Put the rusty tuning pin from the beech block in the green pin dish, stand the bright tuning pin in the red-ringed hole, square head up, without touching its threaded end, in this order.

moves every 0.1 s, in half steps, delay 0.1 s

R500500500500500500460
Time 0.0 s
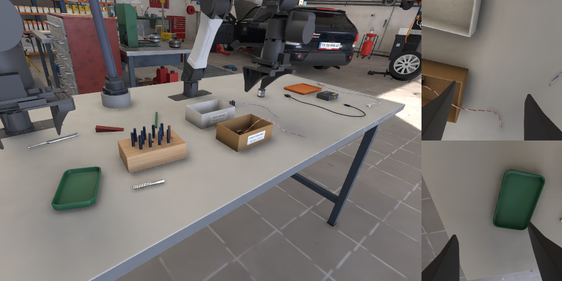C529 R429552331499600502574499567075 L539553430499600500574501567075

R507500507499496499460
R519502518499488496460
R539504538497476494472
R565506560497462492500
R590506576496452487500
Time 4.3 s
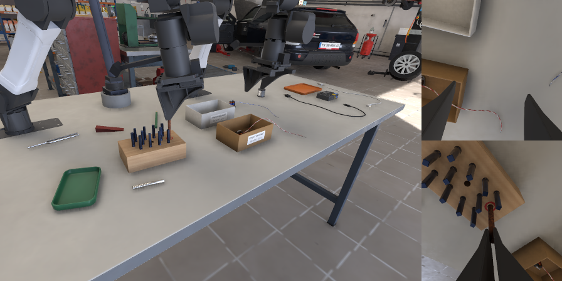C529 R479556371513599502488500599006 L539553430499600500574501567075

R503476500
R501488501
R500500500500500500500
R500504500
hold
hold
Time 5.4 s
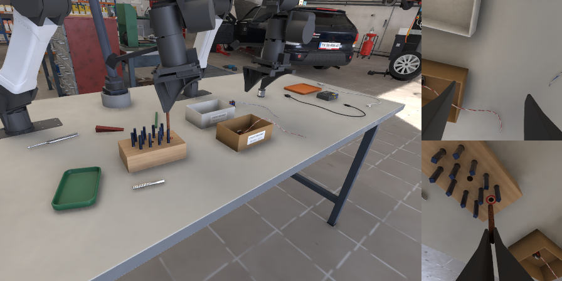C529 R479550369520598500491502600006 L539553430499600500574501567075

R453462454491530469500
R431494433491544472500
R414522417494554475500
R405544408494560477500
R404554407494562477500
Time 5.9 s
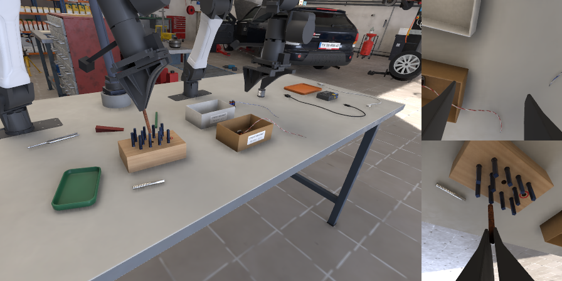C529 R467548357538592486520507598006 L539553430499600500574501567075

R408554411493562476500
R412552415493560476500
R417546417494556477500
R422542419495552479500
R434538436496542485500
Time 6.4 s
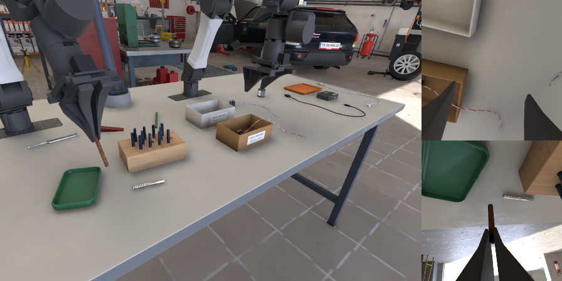C529 R449560339541584465560504580006 L539553430499600500574501567075

R453530454497530489500
R473516474497518492500
hold
R494498494
hold
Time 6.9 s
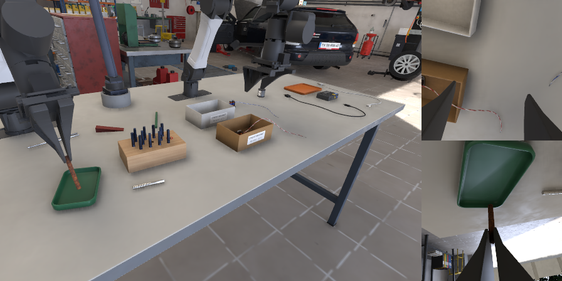C529 R441565332540581457572501569006 L539553430499600500574501567075

R500498497499502499509
R508508497
R517518497497500500500
R521532495497500503500
R518542501499500507500
R502544513
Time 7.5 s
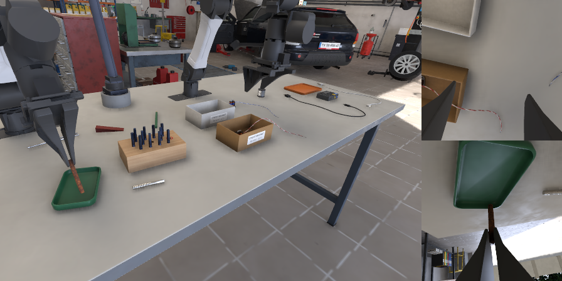C529 R444568331539581456572502569006 L539553430499600500574501567075

R483538523500502506500
R474534527
R468536533501500504509
R468538533
R474532527
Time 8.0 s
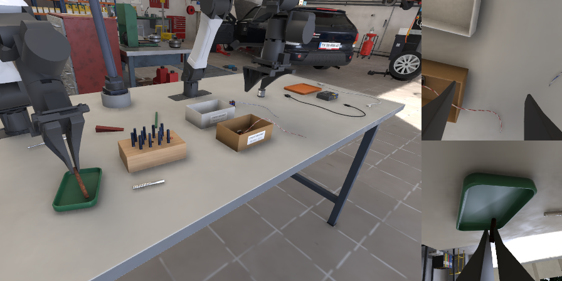C529 R441574335537582457572504569006 L539553430499600500574501567075

R482526522
R486524517
R490522513499502499500
R492518509
R494510506
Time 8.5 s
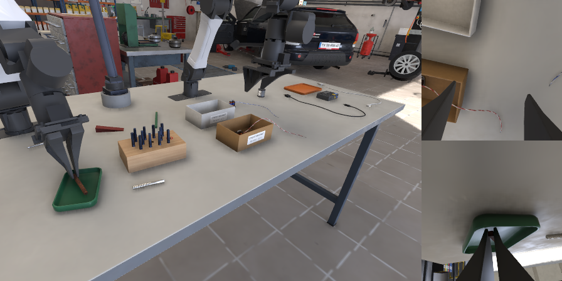C529 R437581339536583457572504569006 L539553430499600500574501567075

R496506504499502499497
hold
hold
R494506506501500501509
hold
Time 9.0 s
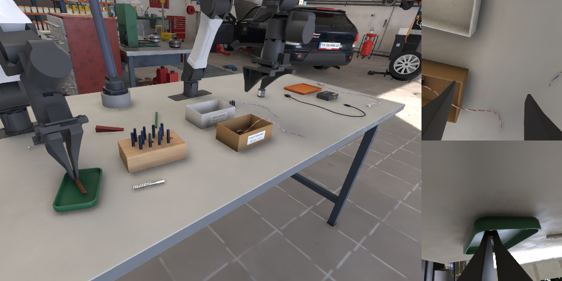C529 R438581339537582456572504569005 L539553430499600500574501567075

hold
R494506506500500503512 L493492487497496500460
L481482473493492502460
R494506506 L468472452487482502460
R496504504 L454468433484476502472
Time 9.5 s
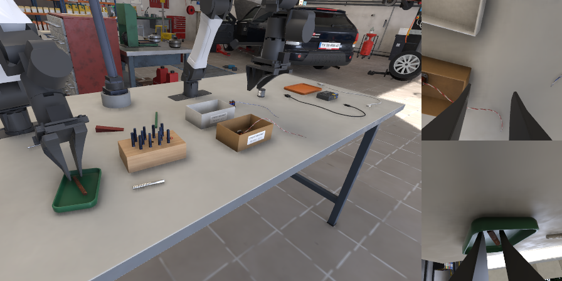C529 R438581339537582456572504569017 L538552428498600499572502569034

R499496504500500500500 L442468416483470503500
R501484501499500496500 L433470402482464507500
R499464504 L429482384483458512500
R496444507499502496500 L426500373486454517500
R493428510 L417516367489452523500
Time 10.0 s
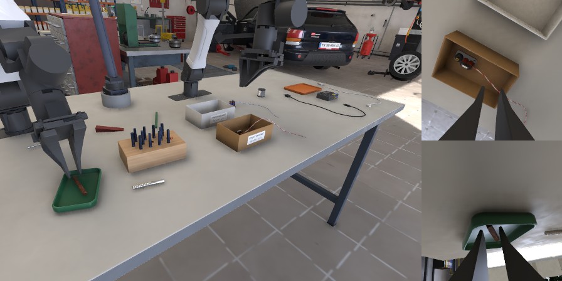C529 R437578340538581456572504569017 L525546409496599485553514584017

R495420511499500496500 L409522370491452527500
R493418510499500496500 L405522371491452527500
R490422510 L406520373492454526500
R492438509500500497500 L407524371492454526500
R493454507 L406528367492452528500
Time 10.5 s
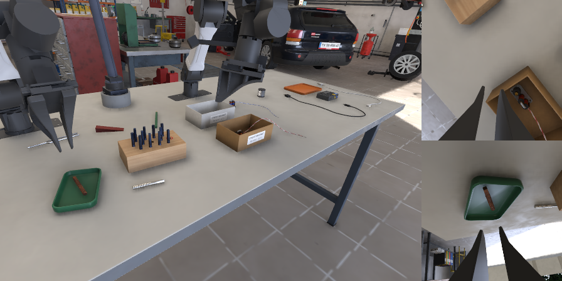C529 R435564342539581455572503569017 L507550383485596476516527595017

R497470506 L403536367493452530500
L404542369496454530500
L406556376498458531500
L413568388499462530500
L422578402502466530500
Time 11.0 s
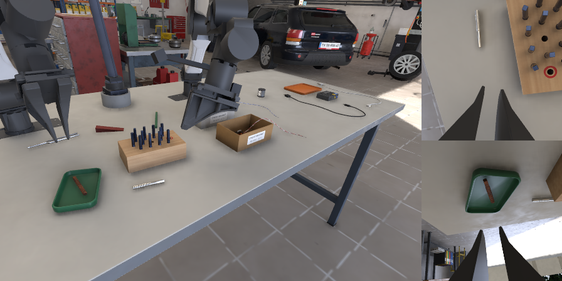C529 R434561342539581456572503569017 L488558356476591466478529593017

L433578411502472527500
L449566429502480521500
L462548450502486516500
L475530471
hold
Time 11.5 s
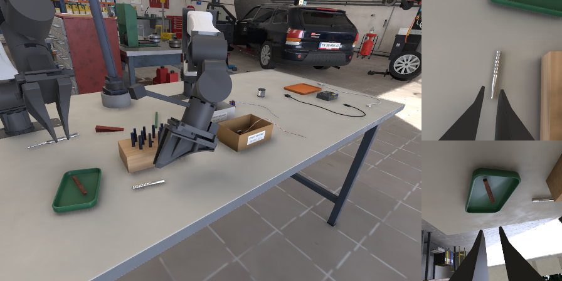C529 R434561342539581456572503569017 L477570342469587463458523588017

hold
hold
L496518499503498503500
L500530503506498506500
L504542504507498507500
L503554506509498508500
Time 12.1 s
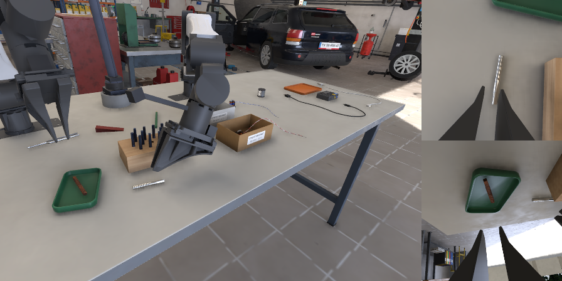C529 R434561342539581456572503569017 L477571341469587462456522587017

L506558506
L511558505507496504500
L514554505507496501500
L511550505508496500500
L507544510510496501500
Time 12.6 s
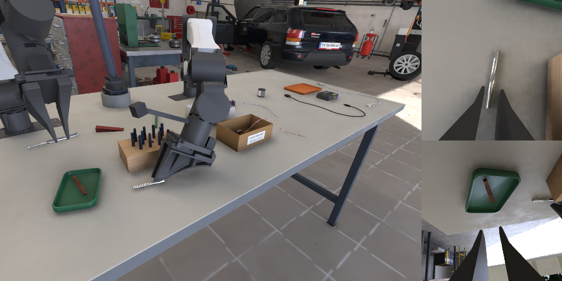C529 R434561342539581456572503569017 L478579341467587465455518588017

L509544514511496500500
L507546515
L507546515513498498483
hold
hold
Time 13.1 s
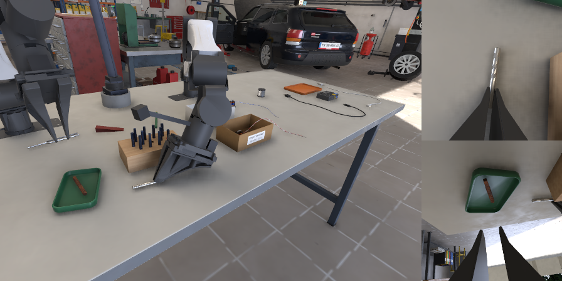C529 R434561342539581456572503569017 L478579341466587465455518588005

hold
L507538513510498498500
L509516506506498497500
L510490498500498497500
L513458498497500497500
L514432500496502499500
L516428501493502499500
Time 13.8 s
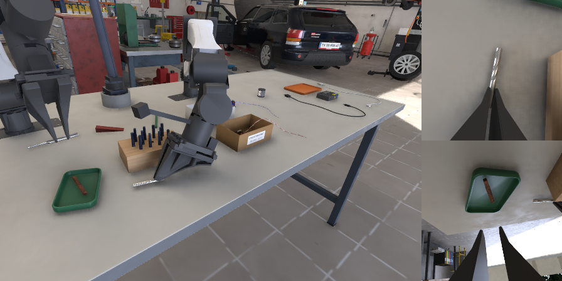C529 R434561342539581456572503569017 L478577342466587465455517588005

L514440500
hold
L506464497
L504466496
hold
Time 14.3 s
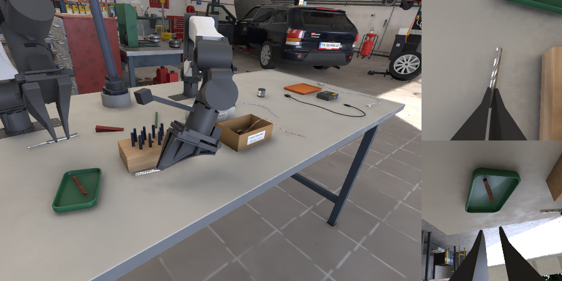C529 R434561342539581456572503569017 L480571343466587465456517588005

hold
L511480505494506494500
L520482517494514489500
L537468528487528479500
L550452537478542471500
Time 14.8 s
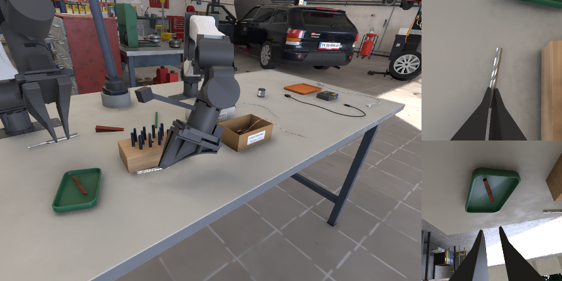C529 R434561342539581456572503569017 L481571344467588465461521590005

L560434539470552462500
L564426540464556457500
L559426540464558457500
L549432542465556458500
L529442539468558455500
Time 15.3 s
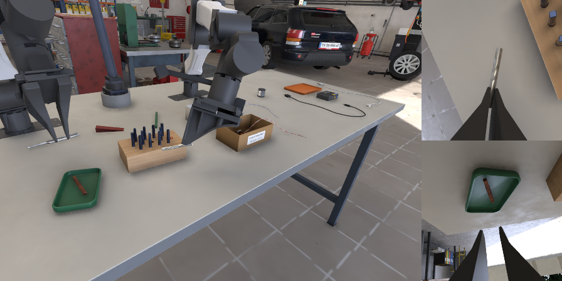C529 R434561342539581456572503569017 L493560351476587457505545589005

L511452538469558451500
L502460538469558448500
L491464538471558447500
L481466537471558447500
L476468533469558445500
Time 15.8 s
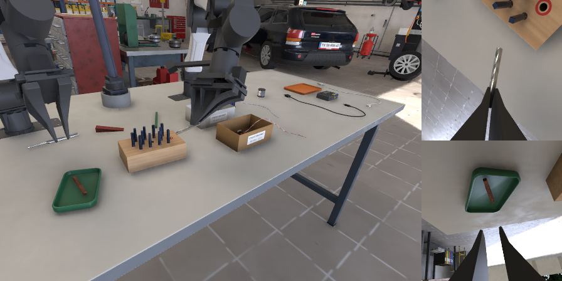C529 R434561342539581456572503569017 L494553360486584448556550566005

L475470534469558445500
L475474534472558445500
L475478534475554448500
L474486530477548452500
L468496527478540457500
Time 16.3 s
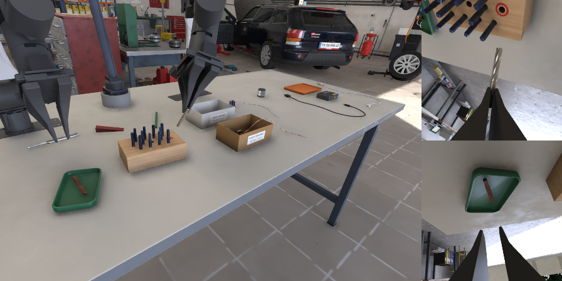C529 R434561342539581456572503569017 L489550367492577437592531526005

L461504523481534462500
L458510518484530465500
L459510513485528469500
L468504510488522475500
L476498507490514482500
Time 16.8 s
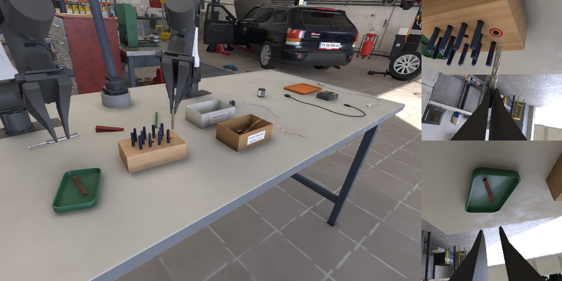C529 R434561342539581456572503569017 L482553371496571430600507501005

L486492503491508489500
hold
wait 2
L500498492499500499500
L501504484499498499500
L503512480500498500500
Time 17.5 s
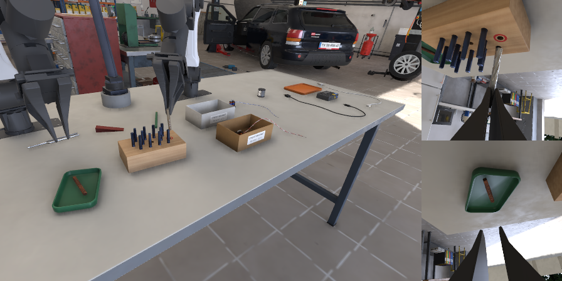C529 R434561342539581456572503569017 L480554371497570429600502497005

L501516479
L500516480501498501500
L500510483
L498504484
hold
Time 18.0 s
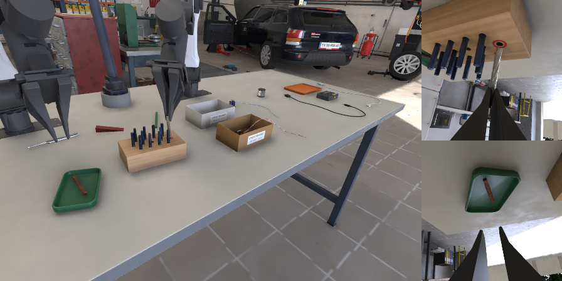C529 R434561342539581456572503569017 L480557369497572430600502498005

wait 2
L501508496500498500500
L503518503503496500500
L504526504506496500500
L504532507507498501500
L501526501507498501500
L501516499
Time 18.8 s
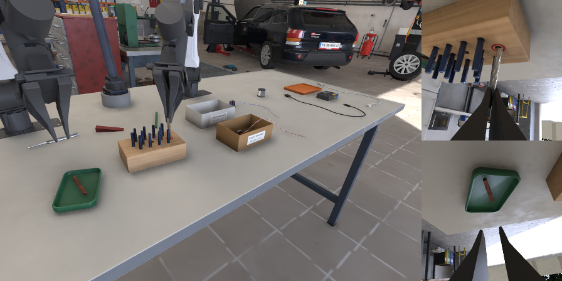C529 R434561342539581456572503569017 L481558370498572431600502499005

L501514496
L500514494
L501512499500500500500
L504508504493500499500
L503508508486500500500
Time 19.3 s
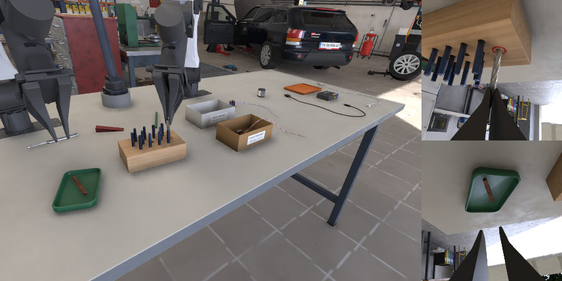C529 R434561342539581456572503569017 L480559369497573432600502499005

L504510513480500500500
L500512514479500499500
L500512517476500499500
L505514518476500499500
L505516518476500499500
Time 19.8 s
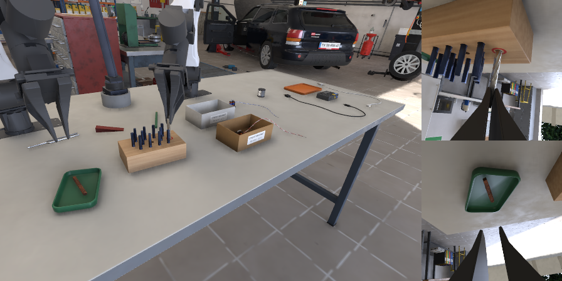C529 R434561342539581456572503569017 L480559370497562422600502498005

L500518517479502499500
L500520517483502497500
L499528513
L502530510
L502524507
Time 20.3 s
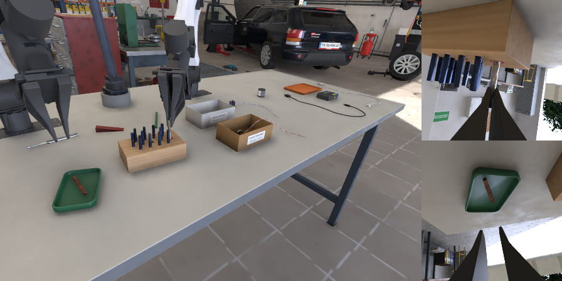C529 R434561342539581456572503569017 L480562372497549413600502498005

hold
L503520506
hold
L500518506504500499500
L500520506
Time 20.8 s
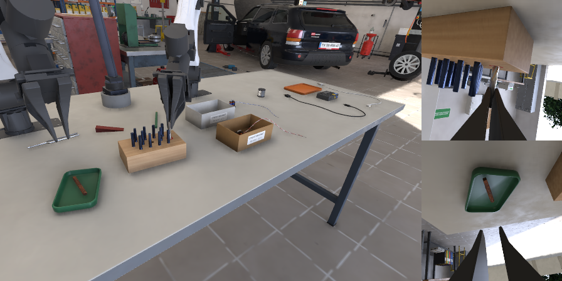C529 R434561342539581456572503569017 L480563373497548412600502498005

L500524506503500500500
L500528506
L500528506
L500526506
L500524506
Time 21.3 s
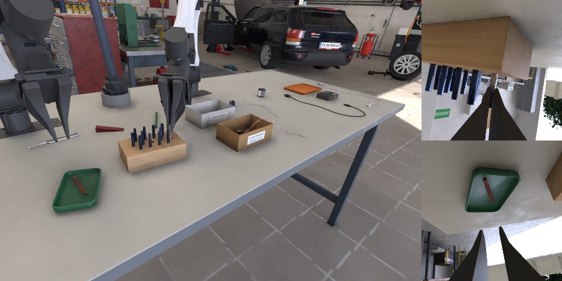C529 R434561342539581456572503569017 L480565373497548412600502497005

hold
L500520506506500500510
L500520506506500500509
hold
hold
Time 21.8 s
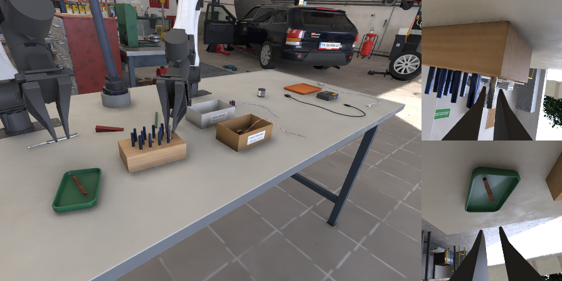C529 R434561342539581456572503569017 L480566373497548412600502498014

L500514506503500500500
L500492500500500500500
L499470496497500500500
L501454499
L500440503
L497436517497500500500
L501440534
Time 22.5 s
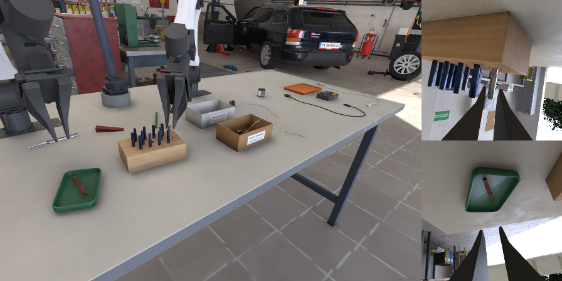C529 R434560342539581456572503569017 L480562374497549413600502498014

L501434551500500500500
L501432562
L501446562
L501468551
L499488533
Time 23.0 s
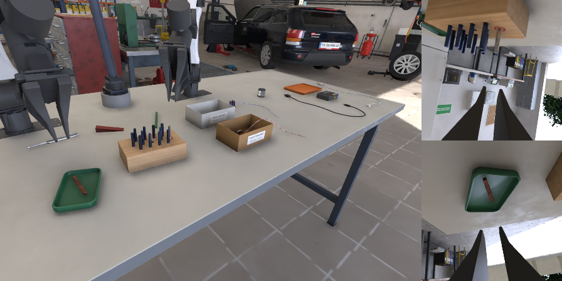C529 R434560342539581456572503569017 L481548383497547412600502498014

hold
hold
hold
hold
hold
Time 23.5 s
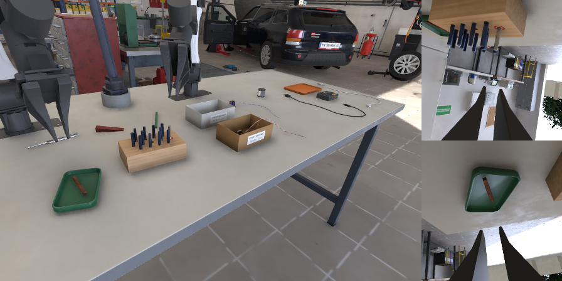C529 R434560342539581456572503569017 L481547385497548412600502498014

hold
hold
hold
hold
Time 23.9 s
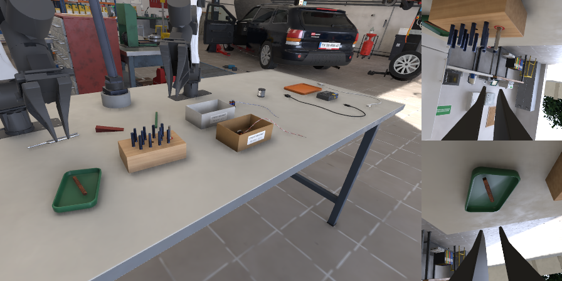C529 R434560342539581456572503569017 L481547385497548412600502498014

hold
hold
hold
hold
hold
hold
hold
hold
hold
hold
hold
hold
hold
hold
hold
hold
hold
hold
hold
hold
hold
R501492501
done
